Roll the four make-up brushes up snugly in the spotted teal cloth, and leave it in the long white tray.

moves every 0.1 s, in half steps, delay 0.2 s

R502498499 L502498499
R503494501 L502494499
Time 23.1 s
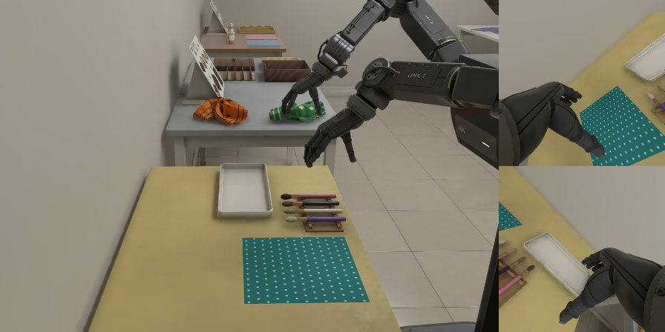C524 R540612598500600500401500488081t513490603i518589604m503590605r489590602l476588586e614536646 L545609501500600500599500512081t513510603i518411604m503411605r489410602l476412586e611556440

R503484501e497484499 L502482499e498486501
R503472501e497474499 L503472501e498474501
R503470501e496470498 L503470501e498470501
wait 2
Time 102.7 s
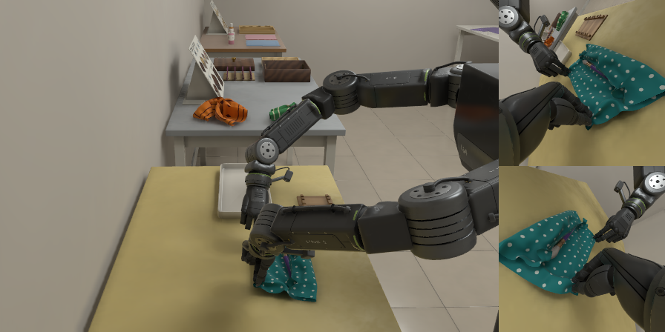C524 R505664513483598499504500400000t512530606i520539605m506540606r491535548l481535544e564591577 L507664469483598499503500400000t512468606i521461604m506460607r491464548l481466544e570594407

hold
hold
hold
hold
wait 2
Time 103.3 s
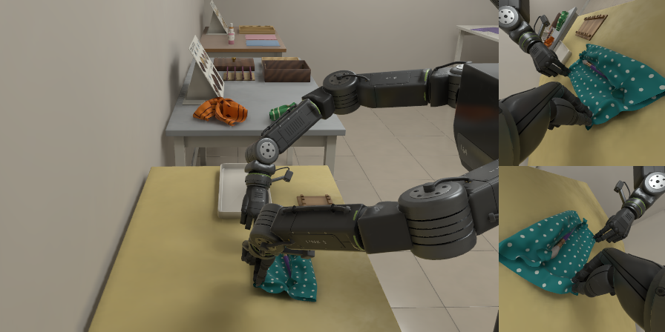C524 R505664513483598499504500400000t512530606i520539605m506540606r491535548l481535544e564591577 L507664469483598499503500400000t512468606i521461604m506460607r491464548l481466544e570594407

hold
hold
hold
hold
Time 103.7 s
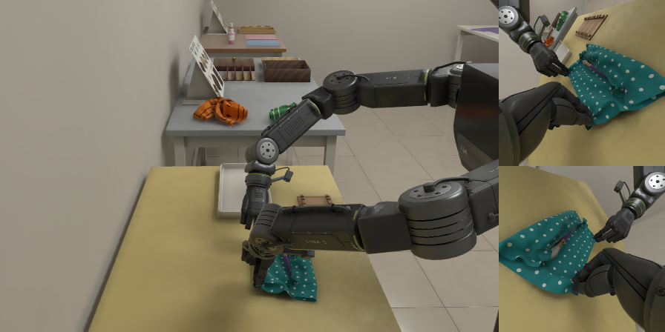C524 R505664513483598499504500400000t512530606i520539605m506540606r491535548l481535544e564591577 L507664469483598499503500400000t512468606i521461604m506460607r491464548l481466544e570594407

hold
hold
hold
hold
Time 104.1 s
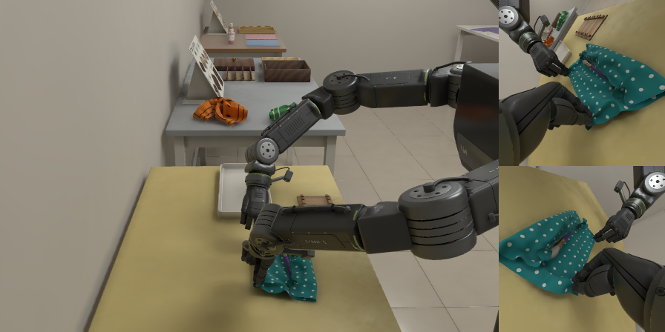C524 R505664513483598499504500400000t512530606i520539605m506540606r491535548l481535544e564591577 L507664469483598499503500400000t512468606i521461604m506460607r491464548l481466544e570594407

hold
hold
hold
hold
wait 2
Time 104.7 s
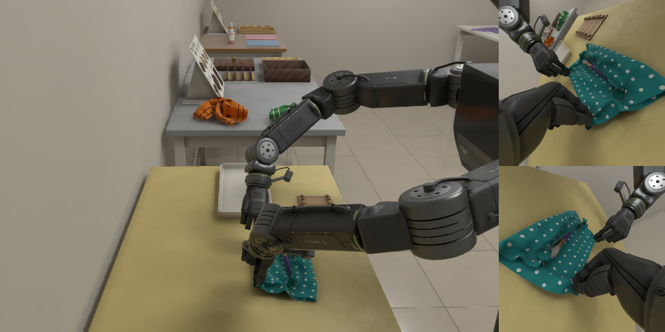C524 R505664513483598499504500400000t512530606i520539605m506540606r491535548l481535544e564591577 L507664469483598499503500400000t512468606i521461604m506460607r491464548l481466544e570594407

hold
hold
hold
hold
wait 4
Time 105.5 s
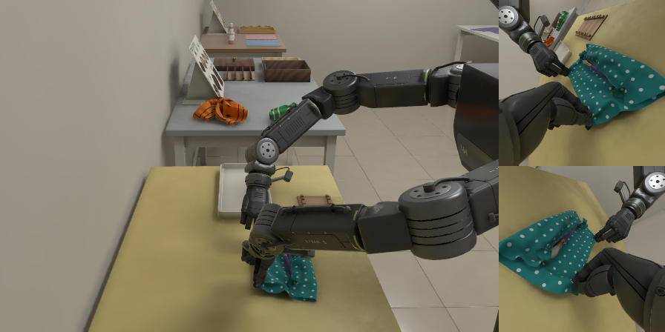C524 R505664513483598499504500400000t512530606i520539605m506540606r491535548l481535544e564591577 L507664469483598499503500400000t512468606i521461604m506460607r491464548l481466544e570594407

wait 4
R504498499e502512499
Re507530503
Re514548507
R503498501e514560503
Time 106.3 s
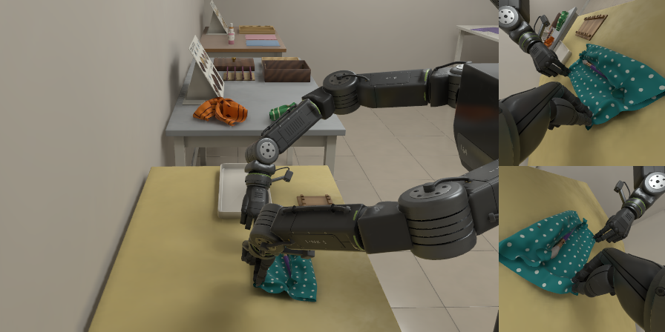C524 R505664513483598499504500400000t512530606i520539605m506540606r491535548l481535544e565592578 L507664469483598499503500400000t512468606i521461604m506460607r491464548l481466544e570593407

Re517564501
R504496502e520562501 L504496499
R519486504500502512500e530546528 L521484499499500513500
R539472505499502524500 L540470500499500524500
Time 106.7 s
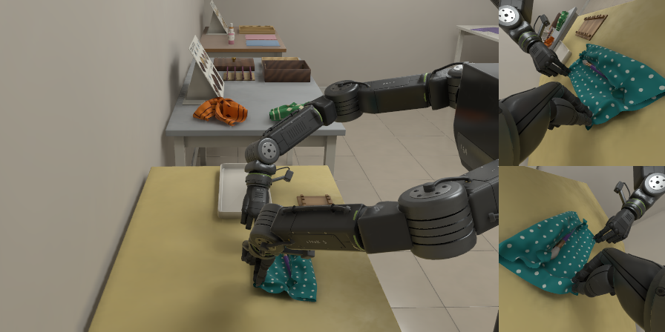C524 R506664513483599499504500400000t512530606i520539605m506540606r491535548l481535544e567601579 L507664469483598499503500400000t512468606i521461604m506460607r491464548l481466544e570593407

R558462505500502536500 L559460500497500535500e527436439
R570458505498500542500 L570460502498498542500
R576468503497500543500 L578470502498500542500e526428452
R578480502496498541500 L583482503501502538500
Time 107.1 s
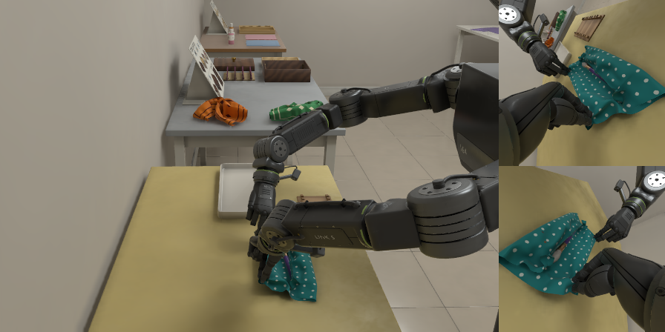C524 R509661513474596500503501400000t512530606i520539605m506540606r491535548l481535544e572603586 L510661469473596498503499400000t512468606i521461604m506460607r491464548l481466544e572589402

R582496502497498540500 L588496507502504537500
R584506500498498542500 L589506509502504539500
R585516499498498544500 L584516508501502545500
R583524499496498545500 L578522502500500548500
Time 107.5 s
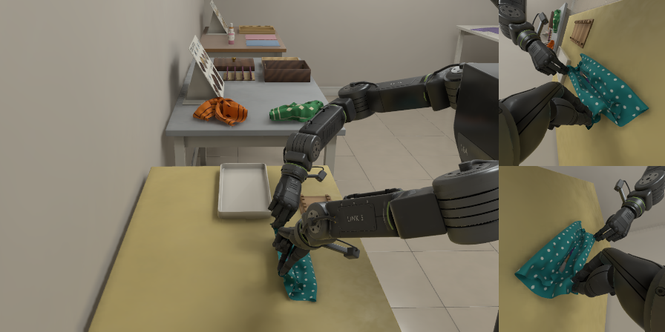C524 R520657514453588499503500400000t512530606i520539605m506540606r491535548l481535544e580602597 L521657469453588497504499400000t512468606i521461605m506460607r491464548l481466544e577581393

R578530499497500543500 L571528499501498545500
R573536503498500537500 L568534499499498539500
R572538504500500529500 L568538499499498532500
R570538502500500522500 L569540500499498524500
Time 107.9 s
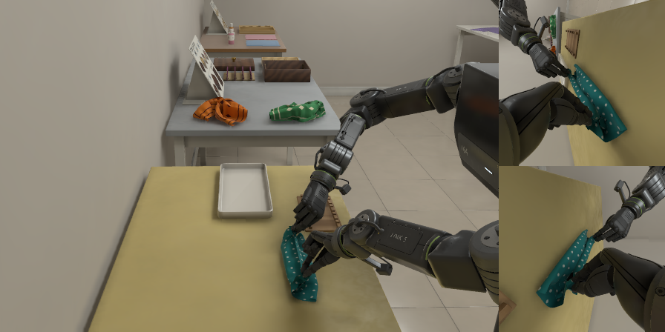C524 R532660514434575498503500400000t512530606i520539605m506540606r491535548l481535544e591610603 L534660471435576498502500400000t512468606i521461605m506460607r491464548l481466544e590599385

R569534503500500514500 L569534500e549548492
R566528502 L566528502
R550518503 L549518502
L530510502
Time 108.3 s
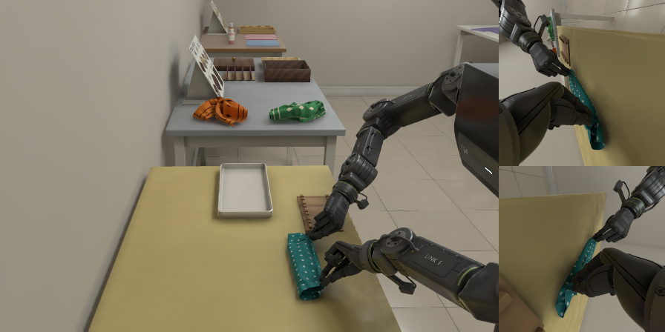C524 R542665514425566497503500400000t512530606i520539605m506540606r491535548l481535544e602619605 L544665471425566498503500400000t512468606i521461605m506460607r491464548l481466544e600611382

hold
R504500499
hold
hold
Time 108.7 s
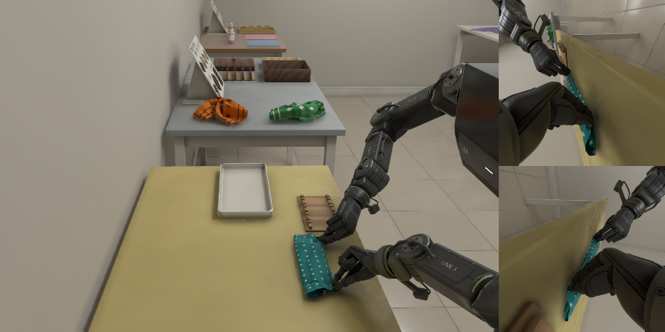C524 R548668515423564497503500400000t512530606i520539605m506540606r491535548l481535544e607621606 L550668471424565497504500400000t512468606i521461605m506460607r491464548l481466544e603613382

hold
hold
hold
hold
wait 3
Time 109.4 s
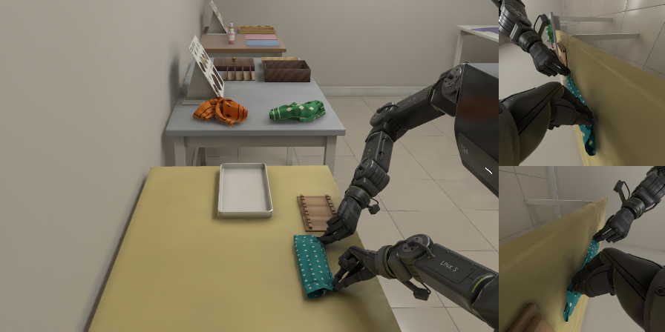C524 R548668515424564497503500400000t512530606i520539605m506540606r491535548l481535544e607621606 L550668471424565497503500400000t512468606i521461605m506460607r491464548l481466544e603613382

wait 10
Rt501512496i499497499m499495497 Lt501486496m499506497
Rt500500499i502509503m500507502r500500501l500500501 Lt500499499i501492502m500493501r500500501l501500501
Rt500477501i503531504m502532503r501498503l501498503 Lt500524501i503470504m501469503r501502505l500500503
Rt500461498i502544501m501542501r500499504l501497504 Lt500540498i501455501m500458501r501503505l500501503
Rt500462497i500540498m499539497l501499505 Lt500539497i500458499m499464498r500501505
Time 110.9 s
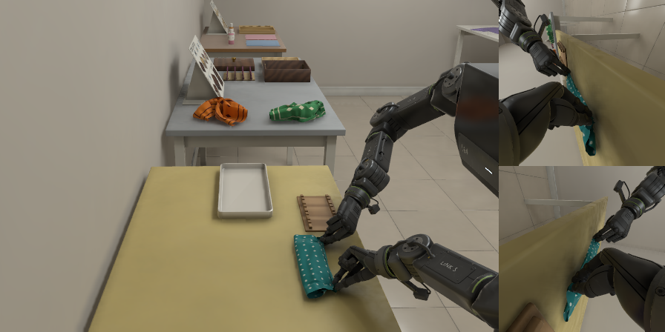C524 R548667515423564497503500400009t513527606i521547607m507549608r491535549l481534545e607621606 L550668471424565497503500400006t513471607i521455606m507451608r491465549l482466545e603613382

Ri499531494m498523496r500500502l500500503 Li499467494m498477495r500500504l501501503
Rt500491498i497516495r500500502l500500502 Li497482494l501501503
Ri498506498m499504499 Li498494498
Ri499499500r500500502 Li499501501
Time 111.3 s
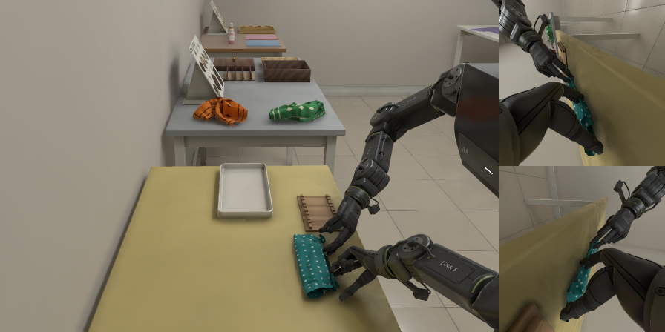C524 R548668515424564497503500400081t513491603i521588605m506587606r492534553l482533549e607621606 L550668471424565497503500400081t513508604i521412605m506414606r492466555l482467548e603613382

hold
hold
Rr500500501
hold
hold
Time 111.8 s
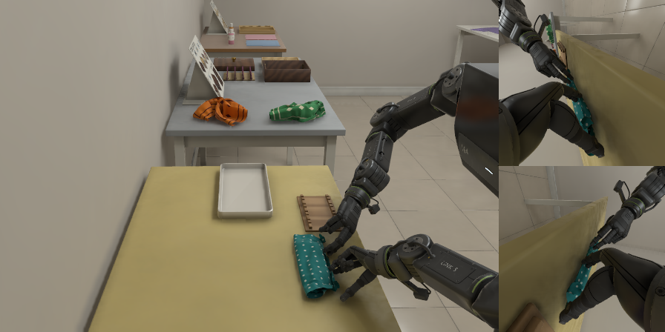C524 R548668515424564497503500400081t513489603i519589604m505590605r492534555l482532550e607621606 L550668471424565497503500400081t512510603i519411604m505411605r492466556l482467550e603613382

hold
hold
hold
hold
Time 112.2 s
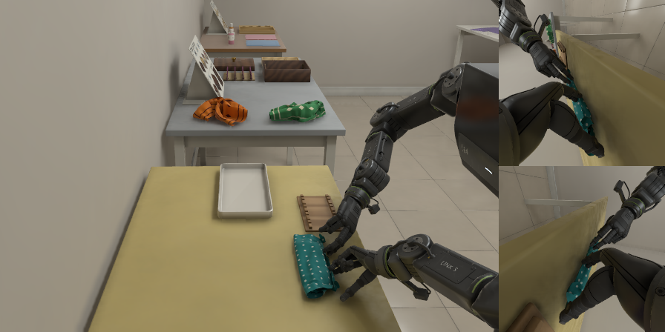C524 R548668515424564497503500400081t513489603i519589604m505590605r492534555l482532550e607621606 L550668471424565497503500400081t512510603i519411604m505411605r492466556l482467550e603613382

hold
hold
hold
hold
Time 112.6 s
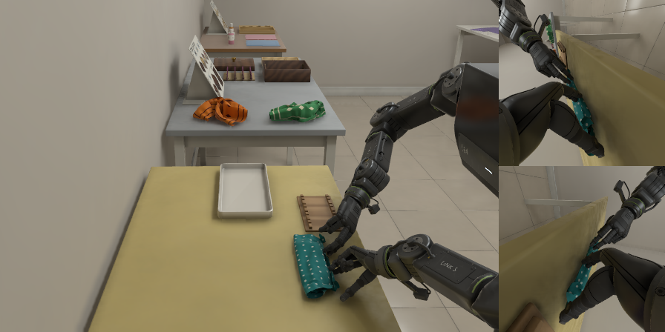C524 R548668515424564497503500400081t513489603i519589604m505590605r492534555l482532550e607621606 L550668471424565497503500400081t512510603i519411604m505411605r492466556l482467550e603613382

hold
hold
hold
hold
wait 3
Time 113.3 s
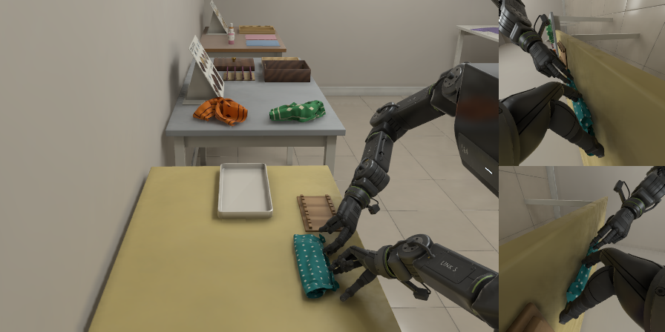C524 R548668515424564497503500400081t513489603i519589604m505590605r492534555l482532550e607621606 L550668471424565497503500400081t512510603i519411604m505411605r492466556l482467550e603613382

hold
hold
hold
hold
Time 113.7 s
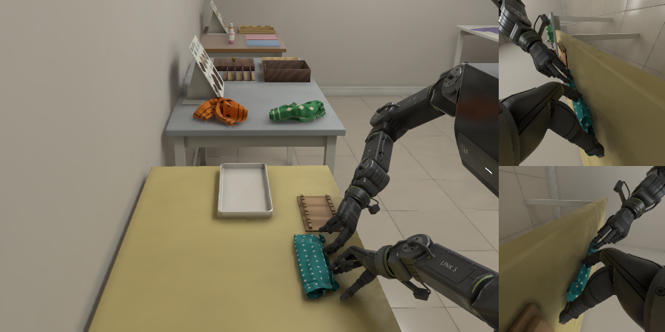C524 R548668515424564497503500400081t513489603i519589604m505590605r492534555l482532550e607621606 L550668471424565497503500400081t512510603i519411604m505411605r492466556l482467550e603613382

hold
hold
hold
hold
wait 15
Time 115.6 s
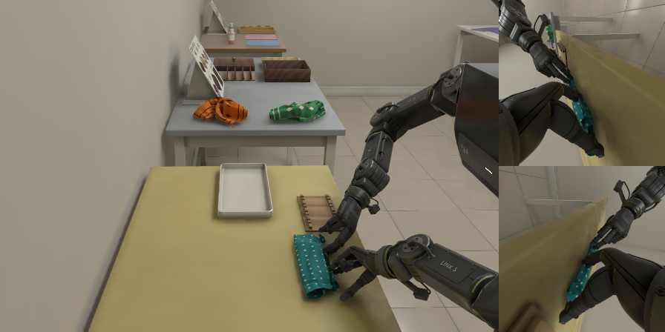C524 R548668515424564497503500400081t513489603i519589604m505590605r492534555l482532550e607621606 L550668471424565497503500400081t512510603i519411604m505411605r492466556l482467550e603613382

R503496501 L503494501
R507480500 L508476497
R511462502499500498500 L512456497502498499500
R508454502496506491500 L509452496505494490500
R502458503492510481500 L502460496512488478500
R496470501487516473500 L496472498518482469500
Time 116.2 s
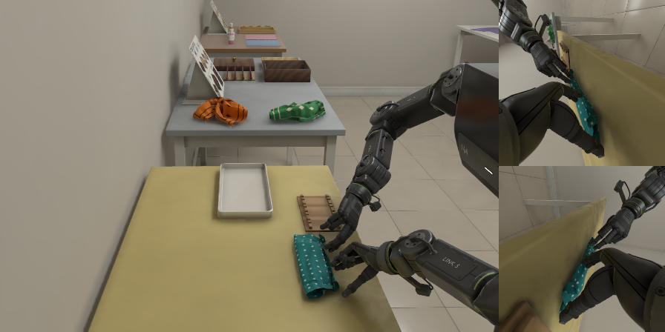C524 R549665515424565497503499400081t513489603i519589604m505590605r492534555l482532550e607620607 L551664471424565497504500400081t513510603i519411604m505411605r492466556l482467550e603612381

R493478500484518465500 L492478498521480463500
R493482500483520463500 L491482497521478463500
R491484501482520462500 L491484497520478461500
R491484501483520463500 L488482496523476461500
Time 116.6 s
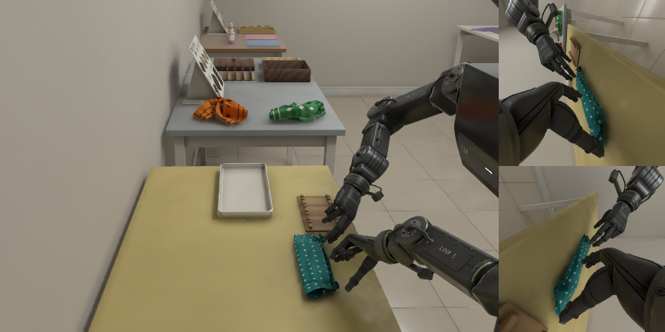C524 R549660515434575499494493400081t513489603i519589604m505590605r492534555l482532550e604617607 L550660470436576497513508401081t513510603i519411604m505411605r492466556l482467550e602608380

R488484500483520463500 L486480497523478461500
R487482502483520463500e477480498 L483480496523478461500
R484482501482522462500e476478499 L483480496522478460500
R484482501482522462500e477480498 L483482496522476460500
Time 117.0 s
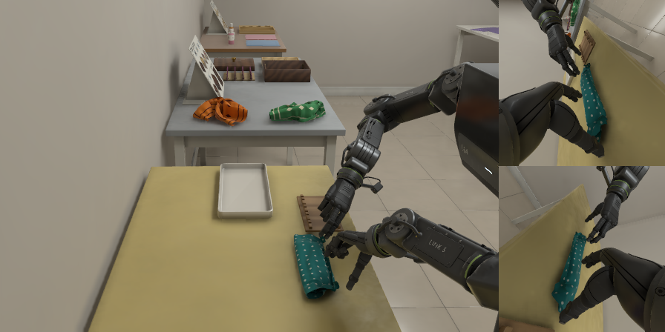C524 R548658515450586497482487403081t513489603i519589604m505590605r492534555l482532550e601615607 L549658470453588500527515405081t513510603i519411604m505411605r492466556l482467550e600605379

R484484501482522462500 L484484498522478460500
R483486499483520463500 L483488499523478461500
R484488498483520463500 L484490501521476463500
R483488496483520463500 L486492504519472466500
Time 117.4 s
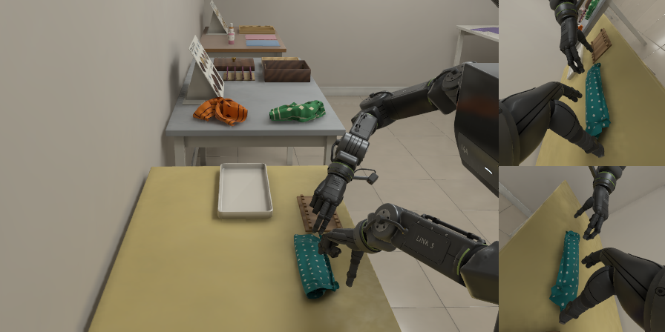C524 R545656515468595494468483407081t513489603i519589604m505590605r492534555l482532550e598612607 L547656469473596506542518411081t513510603i519411604m505411605r492466556l482467550e598601379

R485490495483522463500 L485494507513468472500e483500511
R485494491488528470500 L489498512507462478500
R485498488494534476500 L488502515501458483500
R486504483500540481500 L489506519498454487500
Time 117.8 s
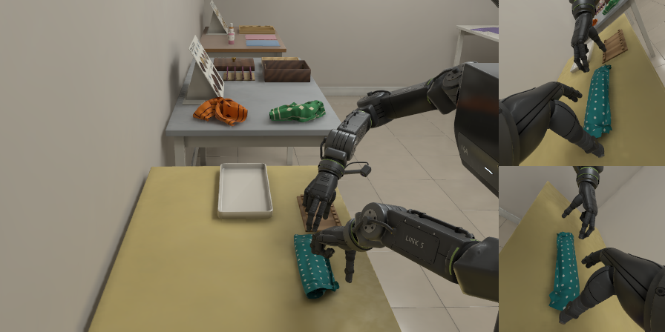C524 R543655514488598487452483414081t513489603i519589604m505590605r492534555l482532550e595611605 L544655470490599513560516422081t513510603i519411604m505411605r492466556l482467550e595600381

R486506478503542486500 L488508522497452488500
R485510474504544488500 L489512524498450489500
R486512471504544488500 L490512525498450489500
R487516468506546487500 L491514527498450489500
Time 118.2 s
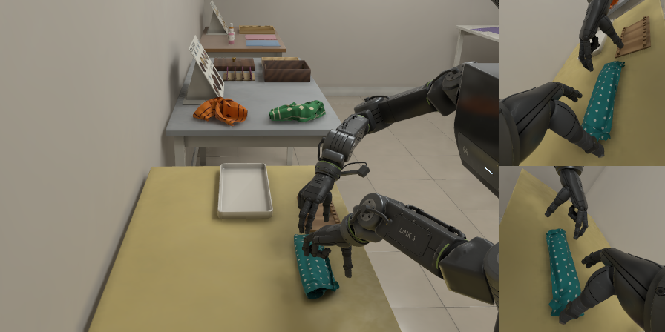C524 R541656512495599489436488424081t513489603i519589604m505590605r492534555l482532550e593614602 L543656473494599510576511436081t513510603i519411604m505411605r492466556l482467550e593604384

R487516468506546487500 L491516527498450489500
R488518467507544488500 L490516528497452488500
R488516470505542490500 L490516525498454489500
R492512477505530492500 L494510520497466492500
